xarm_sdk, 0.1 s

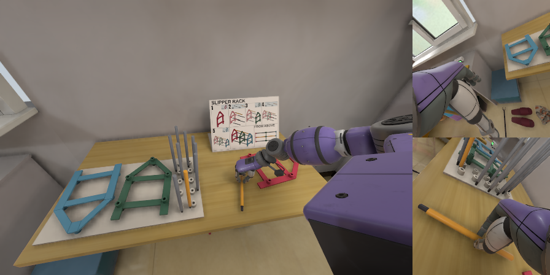R 386 -409 27, 0 0 -100, 71 70 0, 0, tips 15 36 125, 16 58 126, 7 44 64, -10 41 57. L 295 456 367, 0 0 -100, -100 0 0, 96, tips 15 12 123, 21 -106 124, 4 -106 125, -13 -107 122. Base. Head -34 38. Camera 140 -48 590, 65 -44 -62, -56 -83 0
right.set_servo_cartesian([385.8, -408.5, 27.3, -179.9, 0.0, 134.8])
right.set_gripper_position(3)
right.move_thumb(14.9, 35.5, 124.6)
right.move_index(15.7, 58.1, 125.9)
right.move_middle(6.9, 43.7, 64.3)
right.move_ring(-10.1, 41.3, 56.8)
left.set_servo_cartesian([294.9, 456.1, 366.6, -179.8, -0.1, -90.1])
left.set_gripper_position(850)
left.move_thumb(15.0, 12.0, 123.1)
left.move_index(21.1, -105.7, 124.2)
left.move_middle(4.0, -106.2, 125.3)
left.move_ring(-12.6, -106.9, 121.5)
base.move(0.0, 0.0, 0.0)
head.move(-34.0, 38.0)

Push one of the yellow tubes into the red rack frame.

right.set_servo_cartesian([386.7, -409.1, 47.3, -179.9, 0.0, 134.8])
right.set_gripper_position(0)
right.move_thumb(16.1, 47.6, 120.6)
right.move_index(17.7, 47.1, 121.9)
right.move_middle(6.8, 44.7, 63.2)
right.move_ring(-10.0, 42.1, 56.2)
left.set_servo_cartesian([294.9, 456.1, 366.4, -179.9, -0.1, -90.1])
base.move(0.0, -0.1, 0.0)
